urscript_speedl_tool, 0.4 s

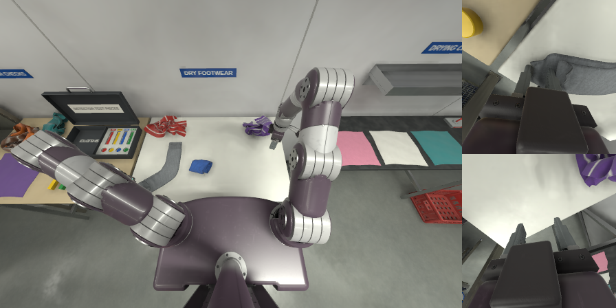R 227 675 462, 0 100 1, 35 -1 94, 60. L -506 814 241, 6 100 4, 80 -7 59, 33. Base. Head 0 60. Camera 1688, 0 87 50, 100 0 0

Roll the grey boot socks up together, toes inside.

speedl(in_tool([0.001, -0.001, 0.000, 0.00, 0.00, 0.00]), a=5) # right
rq_move(92) # right
speedl(in_tool([-0.001, 0.012, 0.000, -0.05, 0.00, 0.01]), a=5) # left
rq_move(205) # left
set_base([0.000, 0.000, 0.000])
set_head([0.00, 0.00])
